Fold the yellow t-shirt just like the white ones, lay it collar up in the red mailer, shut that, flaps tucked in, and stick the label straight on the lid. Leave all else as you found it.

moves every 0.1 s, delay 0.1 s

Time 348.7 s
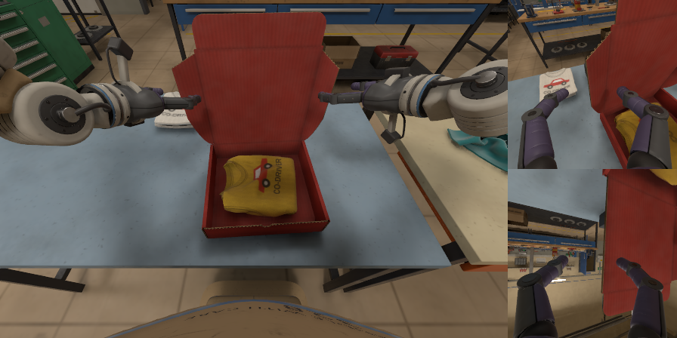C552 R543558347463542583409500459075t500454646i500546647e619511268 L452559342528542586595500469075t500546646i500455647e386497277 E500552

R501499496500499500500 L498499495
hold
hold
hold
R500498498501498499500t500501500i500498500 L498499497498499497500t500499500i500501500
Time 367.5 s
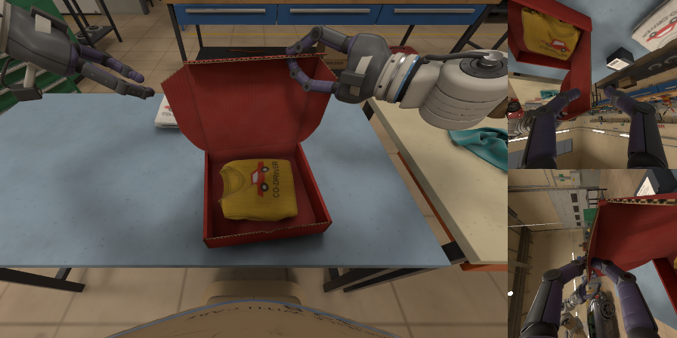C552 R512539339425507566502600491000t500490647i500503645e618524276 L444545331557569546441495581036t500526646i500474646e365506260 E500552

R501512500514500502500
R501512501514500502500
R501511502514500502500
R500511502514500502500
R501511503515501502500e491527508
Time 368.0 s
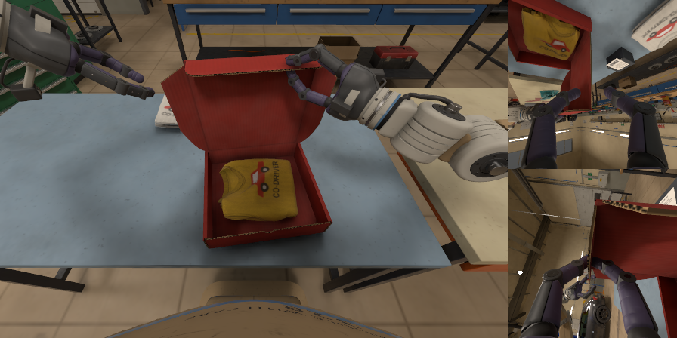C552 R512542339425487565498599517000t500490647i500504645e617540280 L444545331557569546441495581036t500526646i500474646e365506260 E500552

R501511503515501502500e489525508
R500511503514500502500
R501511503515500502500
R501509502512500502500t500520489i500487493
hold
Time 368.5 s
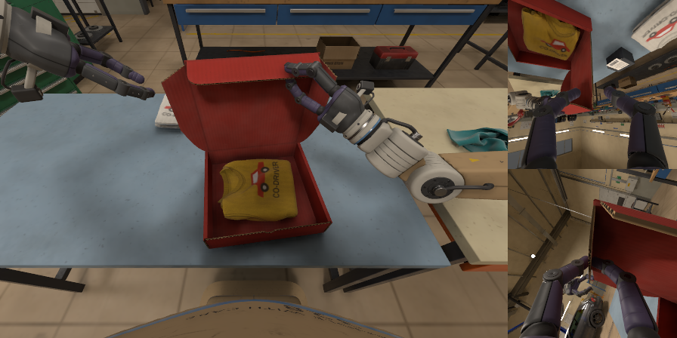C552 R512546341426467559494590543000t500490646i500504645e612552283 L444546331557569546441495581036t500526646i500474646e365506260 E500552

hold
hold
R502500497493500499500
R502497495486500498500t500515493i500489495
R502494494482500497500t500505498i500496498
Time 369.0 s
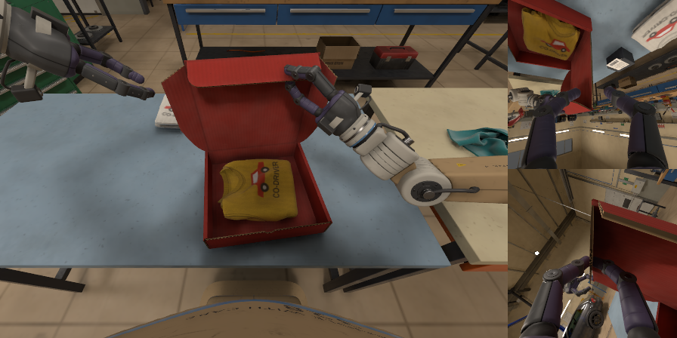C552 R512546340426470560494592539000t500491646i500505645e614549282 L444546331557569546441495581036t500526646i500474646e365506260 E500552

R501493495481500496500t500498500i500501500
R501493496482500496500t500497500i500503500e508465495
R501492497482500497500t500500499i500501500
R500491498482500497500t500500499i500503500
R500491498482499497500t500497499i500507500
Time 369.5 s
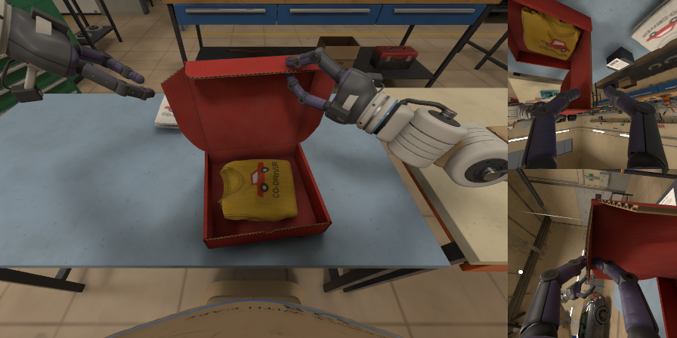C552 R512543338426495567499600506005t500486647i500507645e618531278 L444546331557569546441495581036t500526646i500474646e365506260 E500552

R500490498481500497500t500495499i500509501
R500490499482500497500t500496499i500508501
R500490500482500496500t500495499i500507501
R500491501481500496500t500494499i500508500
R501490502481500497500t500496500i500506500e488469495
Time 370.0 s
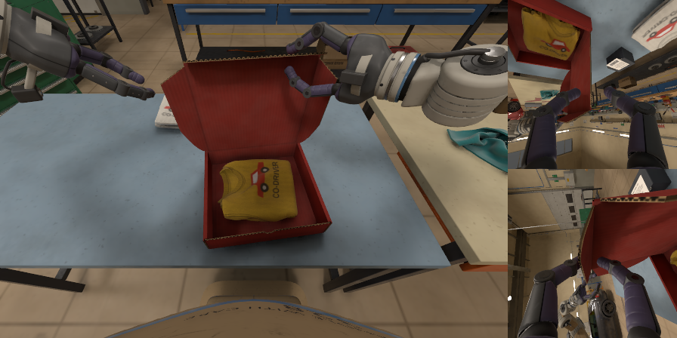C552 R512538339426523563504595470024t500478646i500518646e616513274 L444546331557569546441495581036t500526646i500474646e365506260 E500552

R500490502482500497500t500500501
R500494500489501498500
hold
R501499499
hold
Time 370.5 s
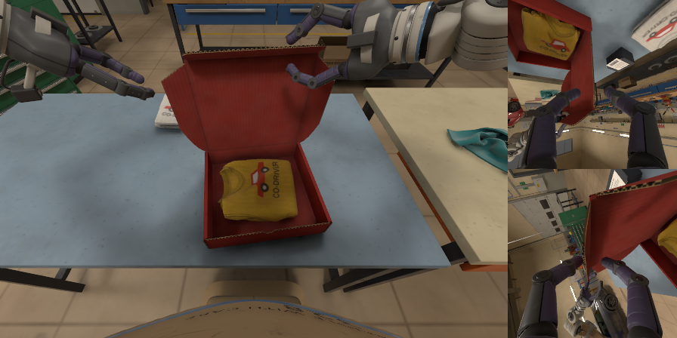C552 R512536339427535558506589454028t500477647i500522646e613506273 L444546331557569546441495581036t500526646i500474646e365506260 E500552

hold
hold
R499498499
hold
hold
R500499499
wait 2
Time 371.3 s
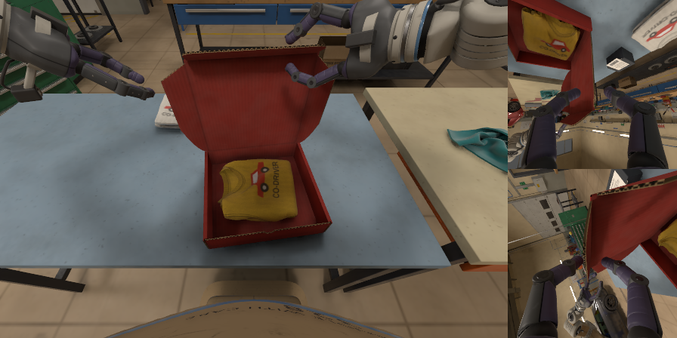C552 R511536340427535559506589454028t500478647i500522646e613505273 L444546331557569546441495581036t500526646i500474646e365506260 E500552

R510497498t500497499i500503500
R519495496
R525494495
R526495496t500499500
R526496496
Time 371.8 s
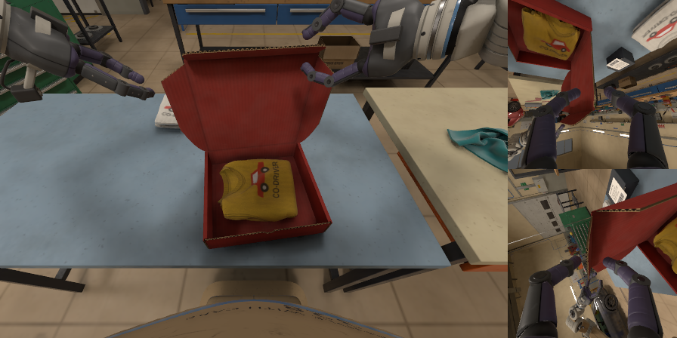C552 R522535338427535559506589455033t500475646i500524646e620509267 L444546331557569546441495581036t500526646i500474646e365506260 E500552

R525497497499499499500
R523498498495498499500
R522499499490498498500
R521501501488497498500 L501500500
R521503503486497498500e498494499 L502502501
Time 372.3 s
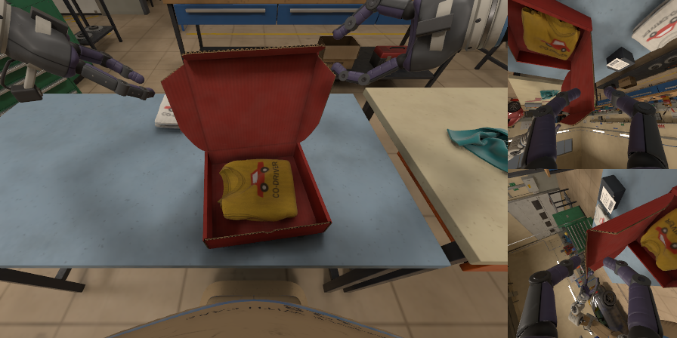C552 R534535338426543551510582444034t500474646i500525646e624512261 L444546332557569546441495581036t500526646i500474646e365506260 E500552

R520505504486496497500 L503503501
R519507504486496497500 L504503501
R517508505486497498500 L504504501
R514509505486497497500 L504504502
R511511505485496497500 L505505502
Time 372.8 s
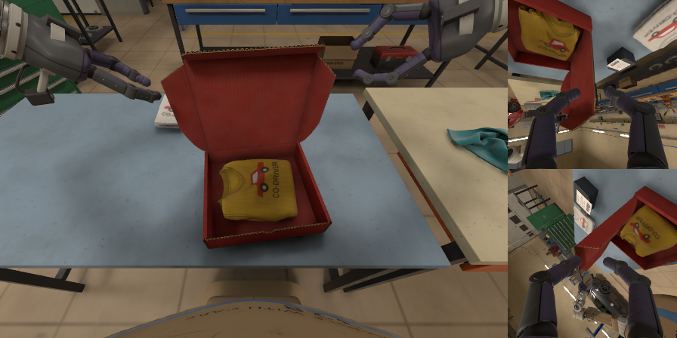C552 R544540340425559530518562424034t500474646i500525646e621508264 L446549333556569546441495581036t500526646i500474646e366506262 E500552

R506511504486496498500 L505505502t500499500i500501500
R502511504487497498500 L505505503t500495499i500506499
R499512503488497497500 L504504503t500497500i500503500
R495513502488497497500 L504505502t500493498i500508498
R493515502488497498500 L504504502501500500500t500499500i500501500
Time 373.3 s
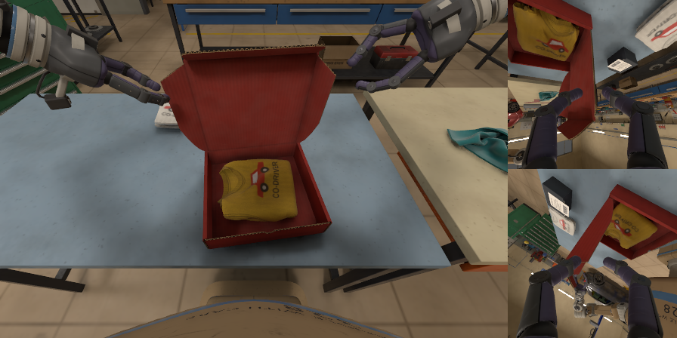C552 R545547342426567512525543413034t500474646i500525646e611505274 L449552335556569545441495581027t500522646i500478646e368506265 E500552

R491515502490497498500 L504503502t500496499i500505499
R490515501491498498500 L504503501t500500501i500500501
R490513501492498498500 L504503501t500496499i500506499
R491511500493498499500 L503502500t500501501i500498501
R494507500496499500500 Li500499501
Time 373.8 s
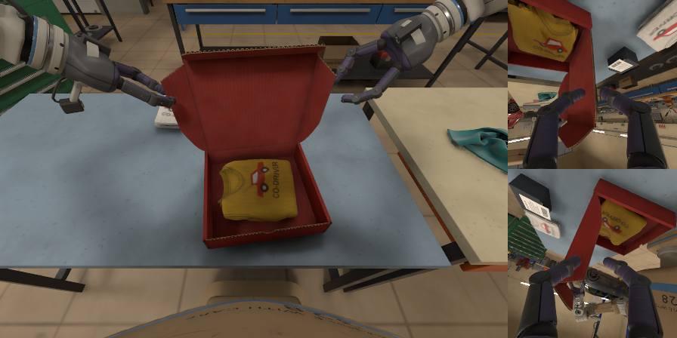C552 R540555343428569497530527408034t500474646i500525646e601506283 L451554336556569546441494581019t500518645i500483645e369507267 E500552

L501499499i500497501
hold
R501498498
hold
hold
L499499499
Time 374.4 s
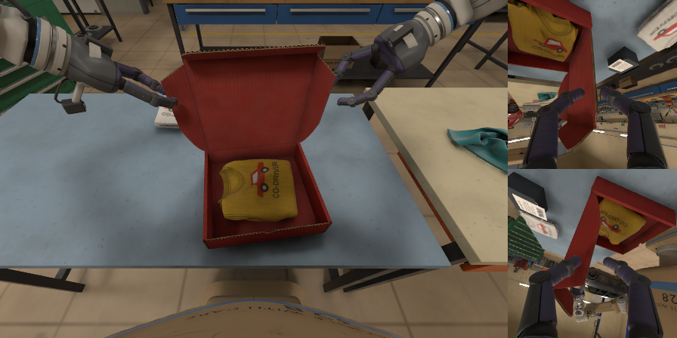C552 R539556343428569496530526408034t500474646i500525646e601506283 L451554336556569546441494581023t500520646i500480646e369507267 E500552

hold
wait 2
R499499498 L500499499t500495500i500505500
R498499498 L500499500
R497499498 L500498500499501500500t500495500
R497498498 L500498500t500495500i500505500
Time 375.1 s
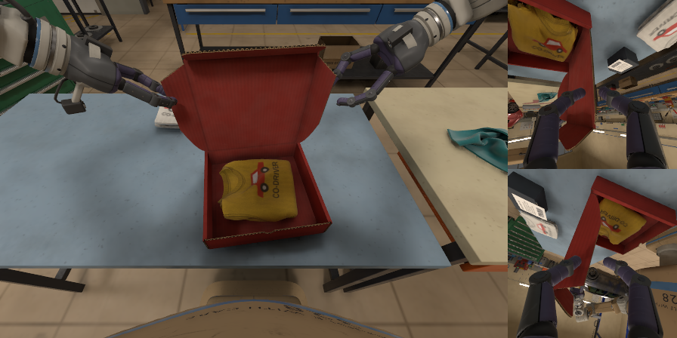C552 R539556343428569496530526408034t500474646i500525646e601507284 L451554337557569546441495581016t500516646i500484646e369507267 E500552

R497498498 L500498501499501500500t500495500i500505500
R497498498 Lt500495500i500505500
R497499499 Lt500495500i500505500
R497499499 L500499499t500495500i500505500
R497499498 Lt500499500i500505500
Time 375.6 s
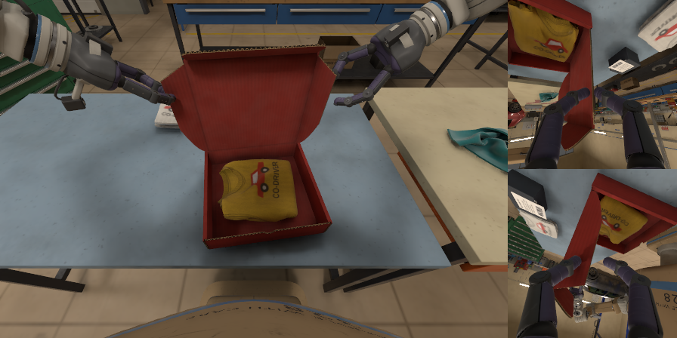C552 R537556343428569496530526408034t500474646i500525646e600507284 L451554337557569544442496582002t500509646i500490647e370507268 E500552

R497499498 L500499499500499500500t500501500i500502500
R498499497 L502499497500495500500t500495498i500506497
R497498496 L504499494500490499500t500490496i500511495
R497498496 L505499493501488499500t500487494i500514493
L505498494501488500500i500514493
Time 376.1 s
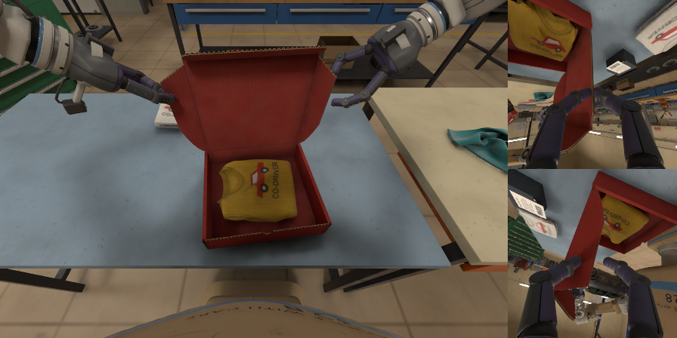C552 R535556342428569496530526408033t500475646i500525646e601507284 L451554336552569551433496574000t500508646i500493646e370505267 E500552

R498499497 L505498494500488500500i500515493e511487503
R497499497 L506498495500488499500e513486503
R497499497t500499501 L507498495500489499500
R497499497 L507498495500489500500
R497499497 L507498495501488500500
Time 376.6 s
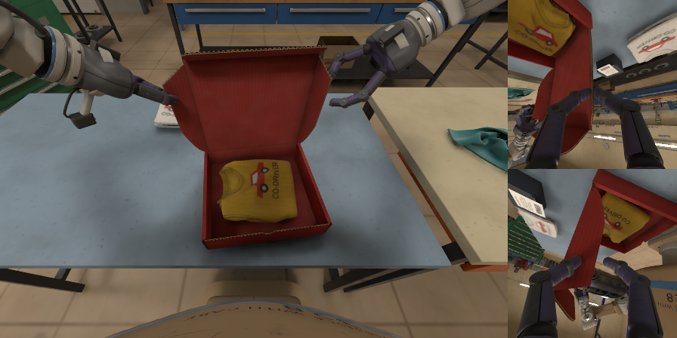C552 R534555342428569496530526408033t500475646i500525646e601507283 L454554334540569561418497557000t500508646i500493646e376498269 E500552

R497499497 L508498496501488499500
R497499497 L508498496500488499500
R496499497 L508498496500488499500
L509498496500488500500
R496499498 L509498497501488500500
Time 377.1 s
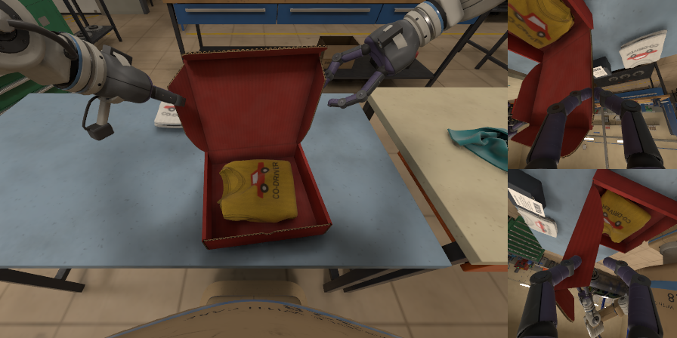C552 R533555341428569496529526408033t500475646i500525646e601507283 L456554332526568569407497537000t500508646i500494646e389489271 E500552

R496499498t500498500 L509499497501488499500
R496499497 L508498498500488499500
R496499497 L508498498500488499500i500513494
R496499497 L508498498500489499500e534488501
L506498499500493500500
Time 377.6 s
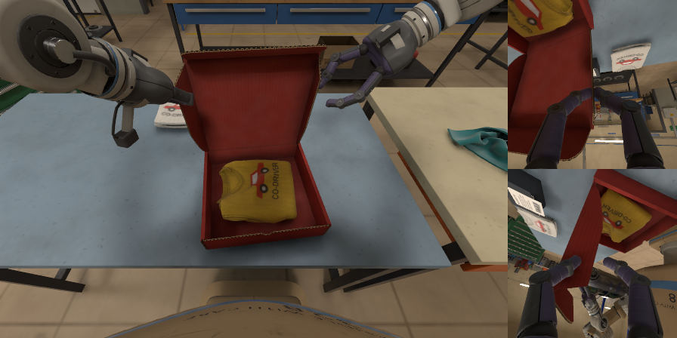C552 R532555341428569496529526408034t500474646i500525646e601507284 L459554332512568573402498518000t500508646i500494646e406481272 E500552

R497499498 L503498499501497500500
hold
hold
Li500512494
L502499498t500494498i500506498
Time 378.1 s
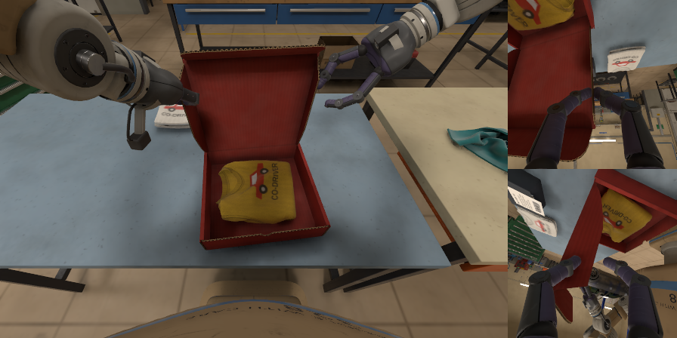C552 R532556341428569496529526408034t500474646i500525646e601507284 L460554332508567574401498513000t500508646i500494646e409480272 E500552

L504499498500501500500t500501500i500499500
Rt500499501 L505499498500505500500t500502500i500498500
L504499498499510499500t500500499i500499500
Rt500500501 L503499498499513499500t500500499i500497500
L503500498500514500500
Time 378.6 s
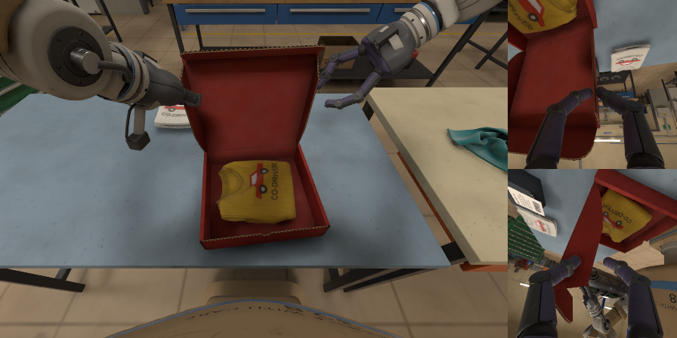C552 R532556341428569496529526408034t500474646i500525646e601507284 L462554331517568572403499524004t500513647i500492646e402483273 E500552

L504500498500514500500t500506499i500490500
L504499497500515499500t500504499i500493501
L503499497500516499500t500508498i500490500
L502499497500517500500t500505498i500493500
L501499497500518500500t500506498i500492500
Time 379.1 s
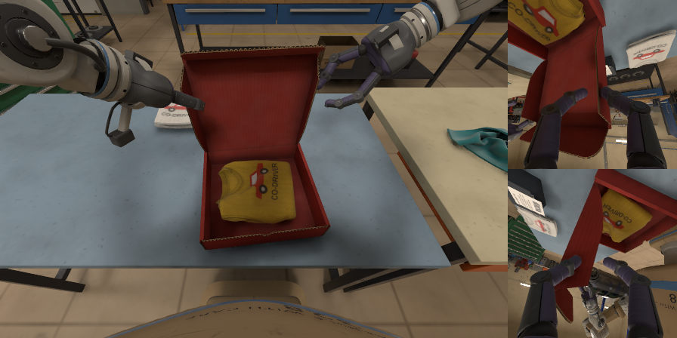C552 R532556341428569496529526408033t500475646i500525646e601507284 L463555330534568565412499547023t500523646i500483646e388491273 E500552

L501499497500518499500t500505499i500493500
Rt500498500 L501499497499518499500e476520496
L500498498500518500500
L499498499500519500500t500497501
Rt500499500 L498499499500520499500t500496501
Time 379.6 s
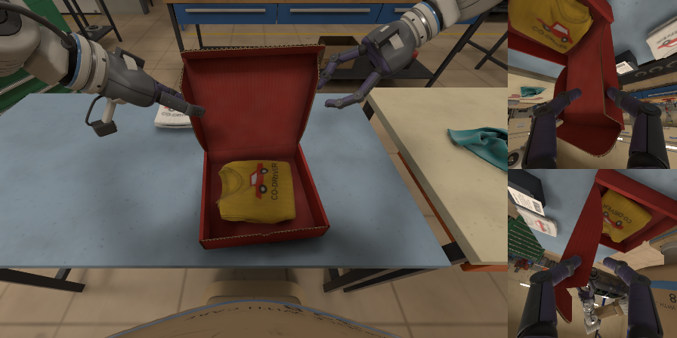C552 R532555341428569496529526408034t500474646i500525646e601507284 L464554329552568551431499572039t500531645i500475646e376501271 E500552

L498499499500519499500t500495501
L498498500500519499500t500495501
L499498500500519499500t500495500
L499499501500518499500t500495500
L499499500500518500500
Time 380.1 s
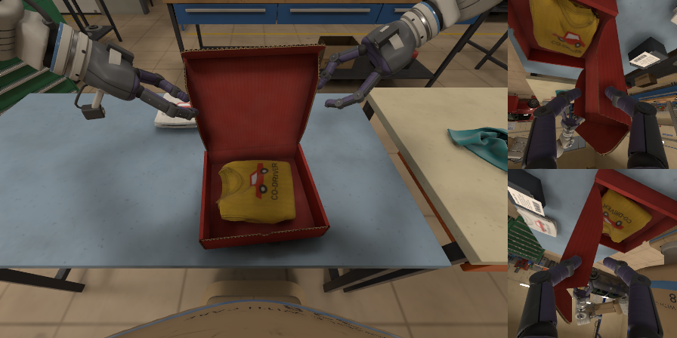C552 R532555341428569496529526408033t500475646i500525646e601507284 L462554329567568531458499591036t500527646i500475646e372508271 E500552

L499499500500517500500t500496500
Rt500497501 L499499501500517500500
L500498501500516500500
L500498501500515499500e512496511
Rt500496501 L500498501500515499500
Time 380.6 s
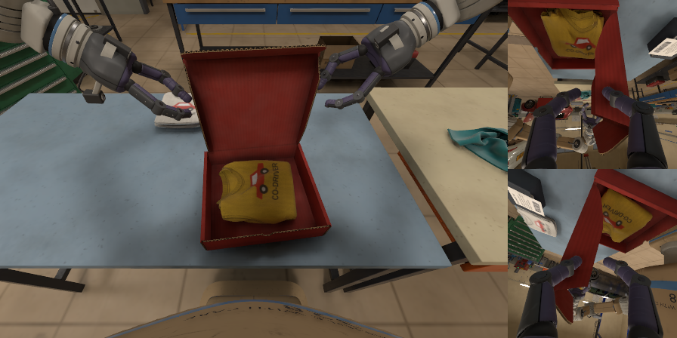C552 R532556341428569496529526408033t500475646i500525646e601507284 L461554329573568508489500599031t500523646i500475646e375508275 E500552

L500499501501514500500t500501500
L500499501501512500500t500502500
L501498500500508499500t500503500
Lt500504500
Lt500505501
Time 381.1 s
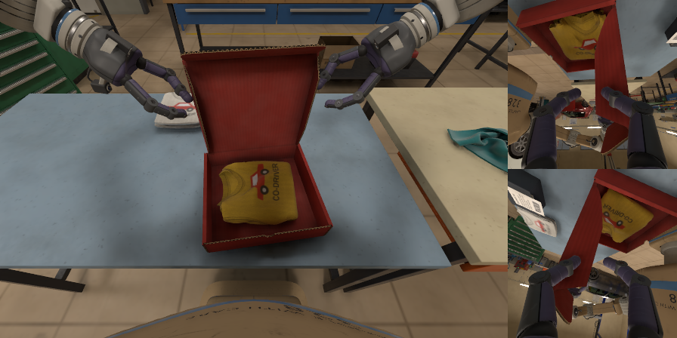C552 R532556341428569496529526408034t500474646i500525646e601507283 L460555330574567496505500600031t500522645i500475646e379507278 E500552

Lt500505501
Rt500499501
Lt500505501
R498499497 L501499498
R499500494 L502499496
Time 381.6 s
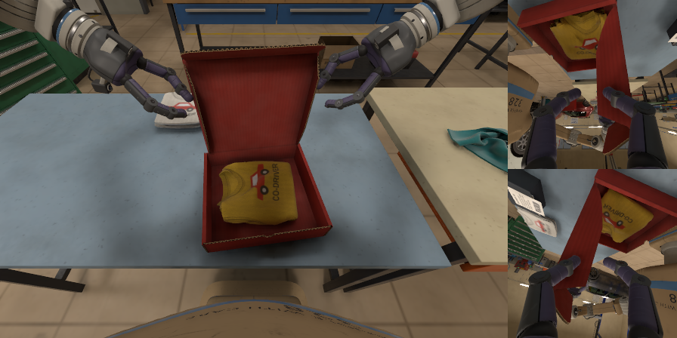C552 R532556341428569496529526408035t500473646i500525646e601507283 L460555330574567496505500600033t500525645i500475646e379507278 E500552

R499500492 L502500493t500504502
R500501490t500500501 L503500491
R500501488t500501500 L503501489
R500502487 L503502488
R501503485 L503503486
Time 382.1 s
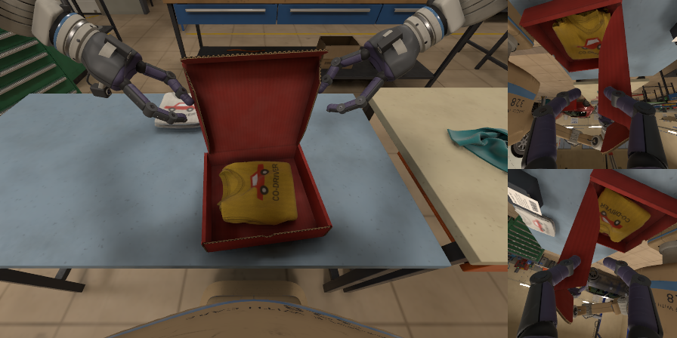C552 R533557336428569497529526408034t500474647i500525646e606508281 L461556325574567496505500600035t500526646i500475646e376508276 E500552

R501504484 L503504485
R502504483t500499500 L504505483
R502505482 L504505483t500501500
R501506482 L504506482
R502507482 L503507482
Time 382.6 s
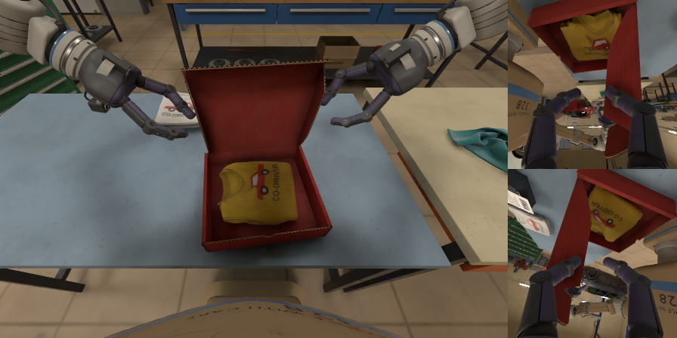C552 R534559329428569497529526408034t500474646i500525646e612510276 L462558318574567496505500600036t500528647i500475646e372510274 E500552

R502508482 L502508482t500499500
R503508482e508502492 L502509482
R503508483e507502492 L502509483t500498499
R502509483t500501500 L502509484
R502510485 L502510485e497501497
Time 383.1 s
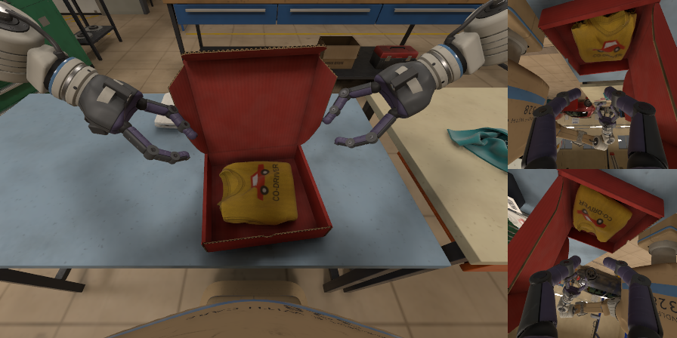C552 R535564320428569496530526408034t500474646i500525646e618513271 L463563309574567496505500600035t500526646i500475646e369513271 E500552

R502510486 L502510486e498501498
R502509487 L501509488
R502508488 L501508489
R501508489 L501507490
R501507491 L501507491
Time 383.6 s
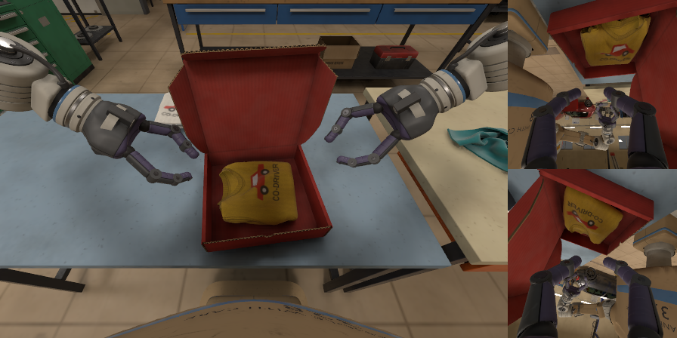C552 R536570313428569496530526408033t500475646i500525646e622516268 L464570303574567496506500600034t500526646i500475646e367515270 E500552

R501506492 L501506492
R501505494 L501505493
R500503496 L500503495
R500500497 L500501498
hold
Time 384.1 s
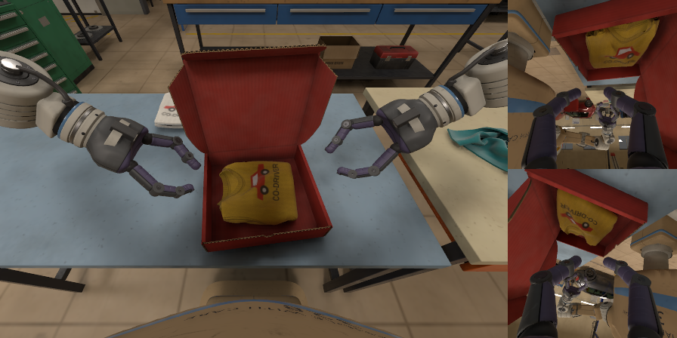C552 R536573310428569496530526408033t500475646i500525646e623518267 L465572300574567496506500600034t500526646i500475646e366516270 E500552

hold
R504496504500499499500t500497500i500503500 L494495502501501501500t500503500i500497500
R507493509501498498500t500494500i500506500 L488492506502502502500t500506500i500494500
R509492512502498498500t500494500i500506500 L486490510503503502500
R510492513503497498500t500495500i500505500 L485490510502504502500t500506500i500494500
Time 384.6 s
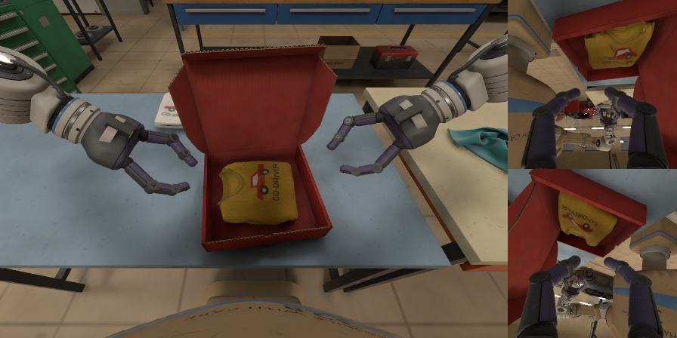C552 R538572313429570495532526409041t500471646i500528646e622516268 L461571302573569496508498600042t500530646i500471646e366515268 E500552

R510491514503497498500t500496500i500505500 L485489511502504502500
R510490515503497498500t500495500i500505500 L484488512503504502500t500505500i500495500
R510490515503497497500i500505500 L484488513503504503500
R509491516503497497500t500495500i500505500 L485489514503504503500t500505500i500494500
R509491517503496497500t500496500i500505500 L485489514504504503500
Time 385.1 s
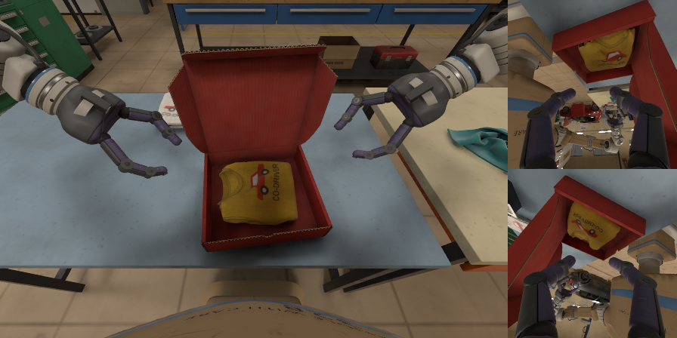C552 R545567323433574495539530413055t500464646i500536646e617511271 L452565310569572494516493598056t500537646i500464646e367512268 E500552

R508490517504496497500t500495500i500505500 L486489515504505503500t500505500i500494500
R506490517504496497500t500496500i500505500 L488489516504505503500
R504490518504496496500t500495500i500505500 L490489516504505503500t500505500i500495500
R503491519505496496500t500496500i500504500 L493490516504506503500
R501491519506495496500t500495500i500505500 L495491517505507504500t500505500i500495500
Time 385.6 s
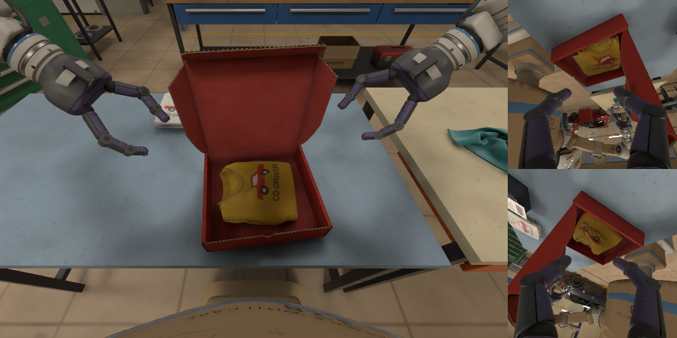C552 R548563332437578495547533418068t500457646i500542646e607504277 L446560319565575493525488596068t500543646i500458646e373505271 E500552

R499492520508495496500t500496500i500504500 L496492518506508505500
R498492521508495496500t500495500i500506500 L497492519507508505500t500505500i500495500
R498492520508494495500 L498492519507508505500i500496500
R496492518508494495500t500495500i500506500 L498493518506508505500t500505500i500495500
R494493515509495496500 L499494516506508505500t500504500i500496500
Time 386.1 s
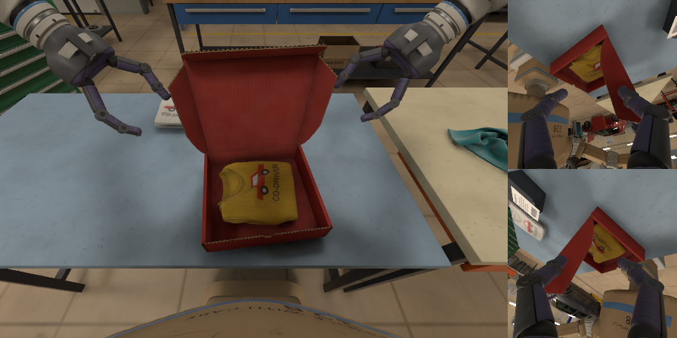C552 R548559344444583499558539429081t500451646i500549647e594499283 L444556329558581492541480589080t500549646i500452646e386497277 E500552

R494494511508495496500t500495500i500505500 L500494514507508505500t500504500i500495500
R493494507507495496500 L502495512507508505500t500504500i500496500
R491495503506494495500t500496500i500504500 L504496509506507504500t500504500i500496500
R488496500505494495500t500496500i500504500 L508497507505507504500t500504500i500496500
R486496499503494495500t500496500i500504500 L512497505505507504500t500502500
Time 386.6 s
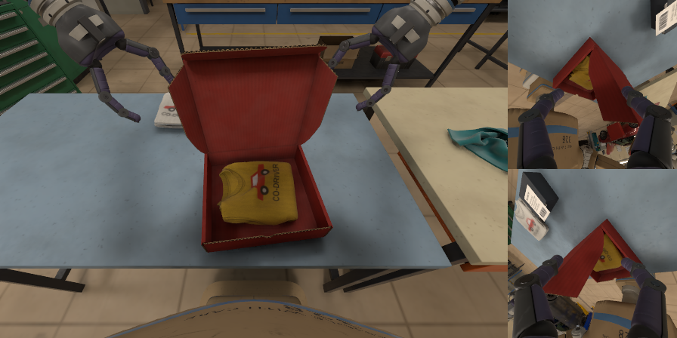C552 R544557349451587504569542441093t500445646i500555647e587496284 L444554337550587493555475579093t500555646i500446647e397493280 E500552

R484496498502494495500t500497500i500504500 L518497504505506504500
R483497498503495495500 L520497502505506503500
R482497497503495496500 L521498501505506503500
R483497496502495496500 L521498500505505503500
R484497496502496496500 L520498500504504502500
